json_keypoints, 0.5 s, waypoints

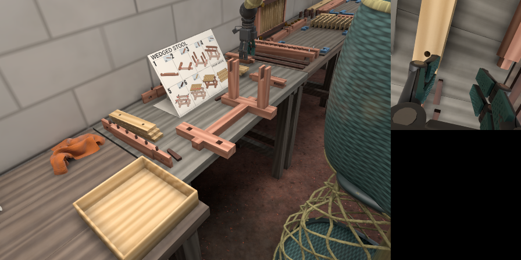R 842 -346 903, 3 -1 -100, 13 -99 2, 62. Base. Camera -89 746 1438, 66 -48 -59, -64 -76 -10
{"arm": {"points": [838.6, -343.9, 1022.6, 836.4, -305.1, 901.9, 847.0, -386.1, 903.3]}, "base": [0.0, 0.0, 0.000]}

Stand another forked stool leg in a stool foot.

{"arm": {"points": [837.6, -344.4, 1023.3, 835.5, -305.6, 902.6, 846.1, -386.5, 904.0]}, "base": [68.8, -0.9, -0.027]}
